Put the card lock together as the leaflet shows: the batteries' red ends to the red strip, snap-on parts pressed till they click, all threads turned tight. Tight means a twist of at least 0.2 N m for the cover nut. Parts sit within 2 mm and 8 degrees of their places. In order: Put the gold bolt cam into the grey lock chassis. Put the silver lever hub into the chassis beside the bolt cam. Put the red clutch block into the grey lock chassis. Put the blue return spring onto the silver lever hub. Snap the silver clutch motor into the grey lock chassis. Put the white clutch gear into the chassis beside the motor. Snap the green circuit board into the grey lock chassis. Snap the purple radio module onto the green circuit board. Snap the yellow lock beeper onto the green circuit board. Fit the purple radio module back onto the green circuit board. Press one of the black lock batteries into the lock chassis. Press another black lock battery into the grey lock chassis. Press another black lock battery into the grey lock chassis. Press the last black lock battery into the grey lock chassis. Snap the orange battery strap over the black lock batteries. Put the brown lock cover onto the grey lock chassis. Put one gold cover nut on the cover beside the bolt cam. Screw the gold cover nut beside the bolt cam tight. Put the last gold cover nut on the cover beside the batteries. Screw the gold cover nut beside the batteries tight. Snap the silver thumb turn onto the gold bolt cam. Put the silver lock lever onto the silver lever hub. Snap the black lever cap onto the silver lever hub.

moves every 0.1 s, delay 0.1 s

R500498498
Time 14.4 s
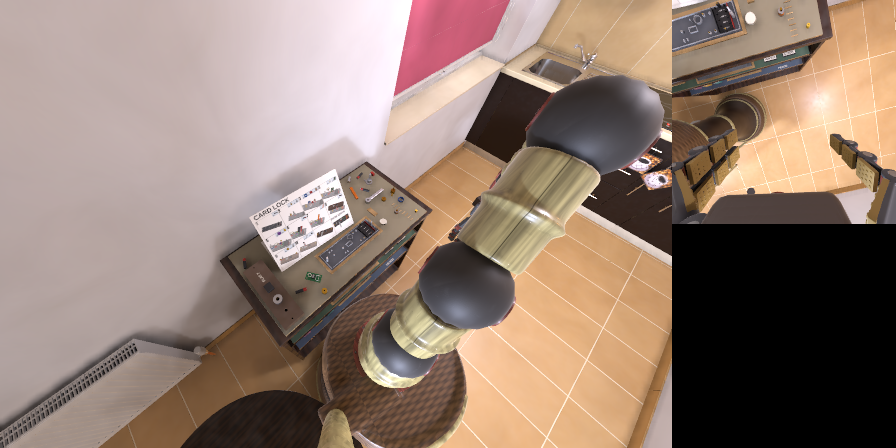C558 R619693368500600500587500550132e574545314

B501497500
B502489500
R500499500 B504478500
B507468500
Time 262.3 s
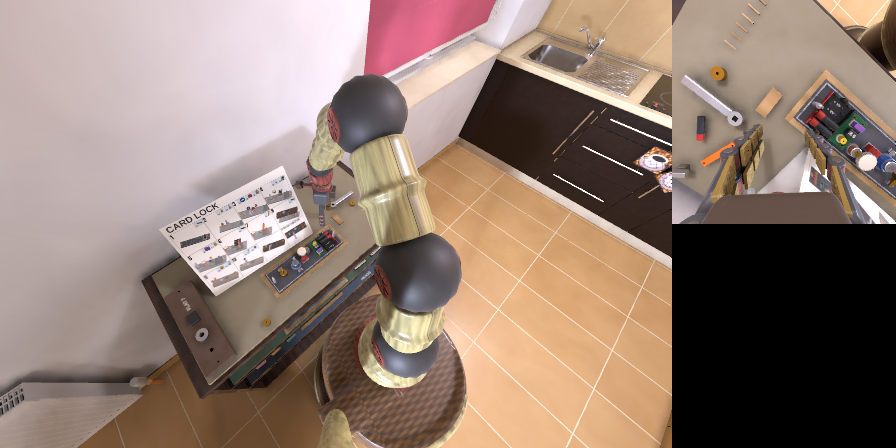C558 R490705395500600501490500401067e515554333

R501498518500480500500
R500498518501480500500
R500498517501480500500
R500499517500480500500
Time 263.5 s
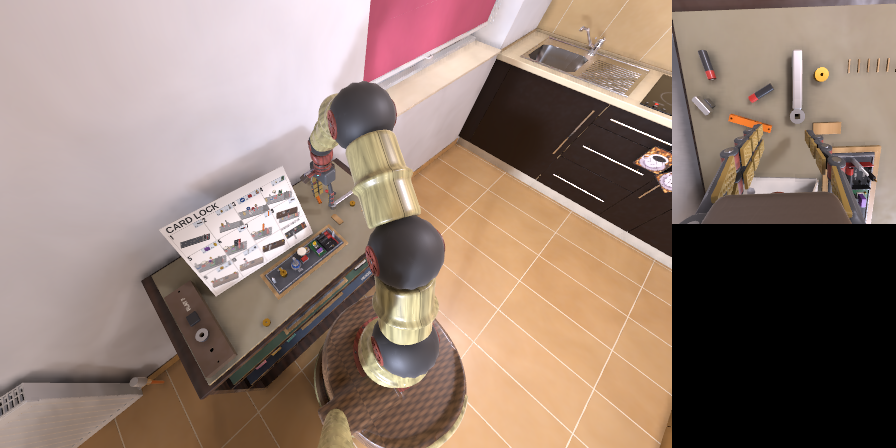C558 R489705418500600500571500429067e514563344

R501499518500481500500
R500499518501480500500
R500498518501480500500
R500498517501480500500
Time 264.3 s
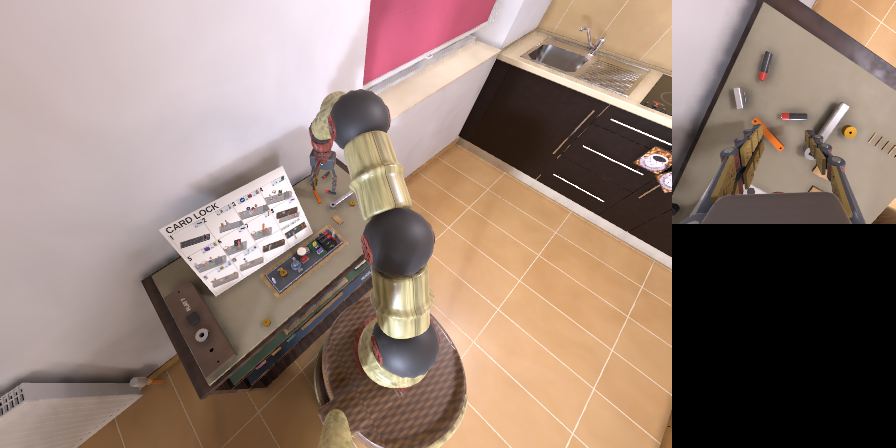C558 R489705432499600499597500475067e514571353

R500498517501480500500
R500498517501480500500
R500498517500480500500
R500499517500480500500
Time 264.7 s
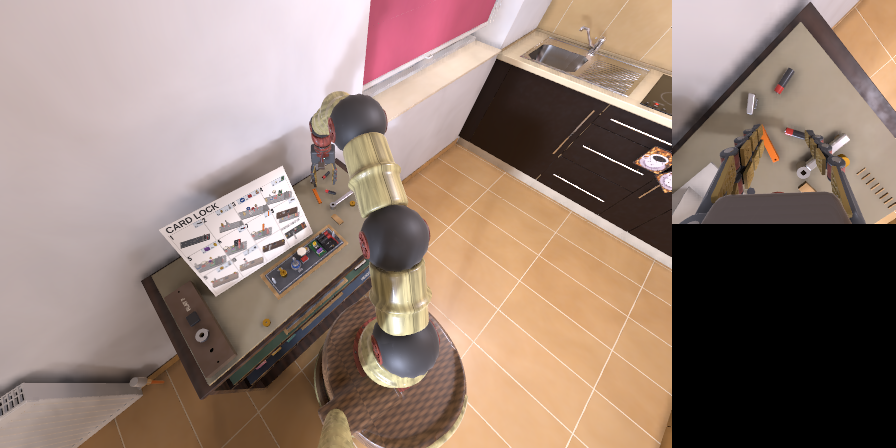C558 R489705439500600500600500503067e514575357

R500499518500480500500
R500498518501481500500
R500498517501481500500
R500499517501480500500
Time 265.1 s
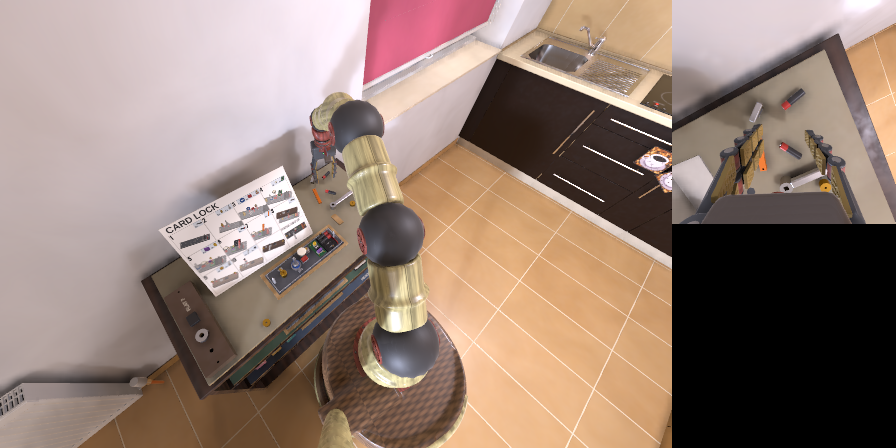C558 R489706448500600499594500533067e514581361

R499499517500480500500
R499501517500480500500
R499500517500480500500
R500502516501480500500
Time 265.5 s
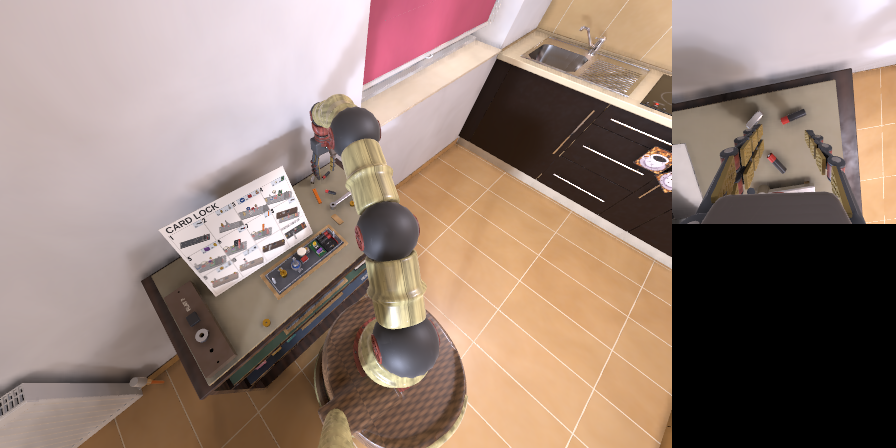C558 R488706454500600499583501556067e513587365

R500503516501481501500
R500505513500482501500
R500507509500484500500
R500505504501490500500
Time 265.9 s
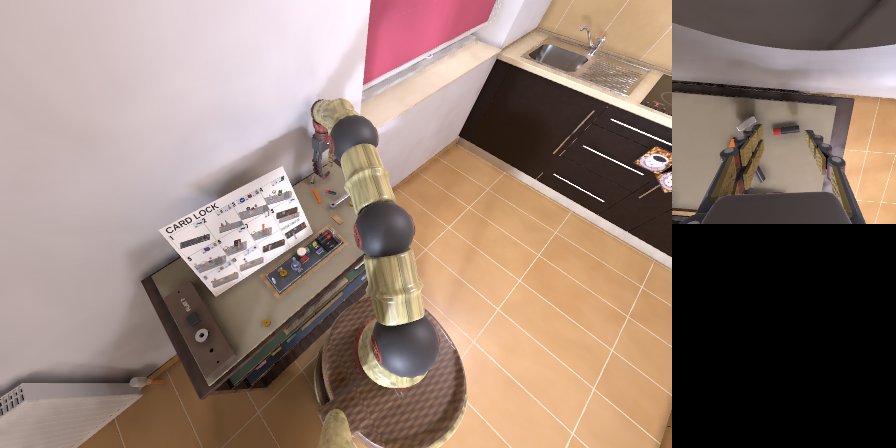C558 R488709462499600498562502578067e513594369

hold
hold
hold
hold
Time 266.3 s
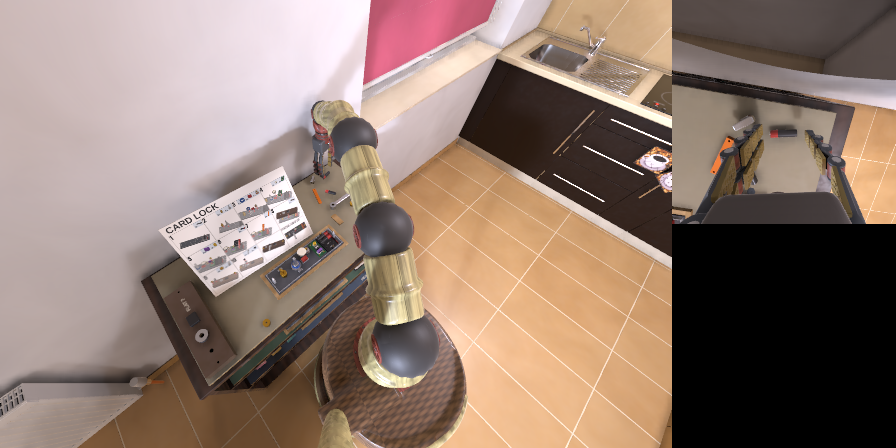C558 R488710462500600499558501582067e513596370

hold
hold
R499497498
hold
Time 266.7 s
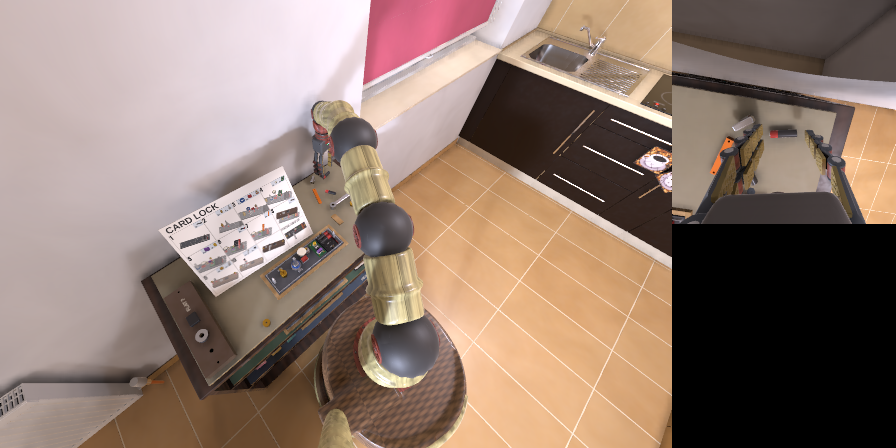C558 R488710462500600499558501582067e513596369

hold
hold
R499503498
R499508498
R499513498500499499500
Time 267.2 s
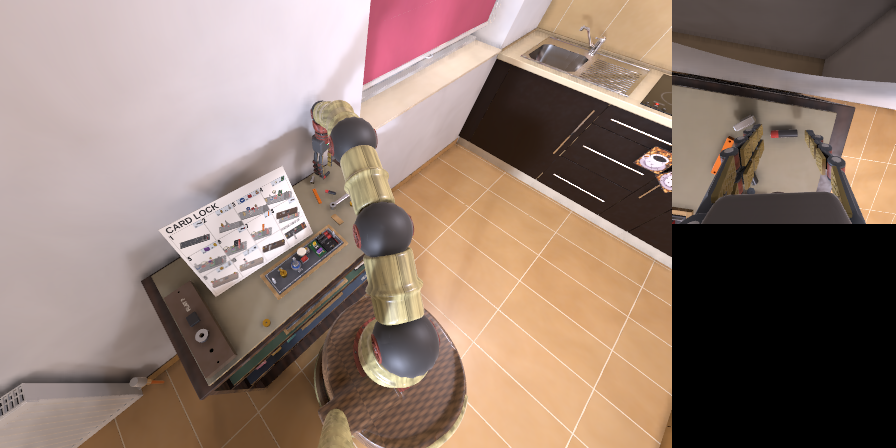C558 R488710462500600499558501582067e513596370

R500513499
R500510498
R500506498
hold
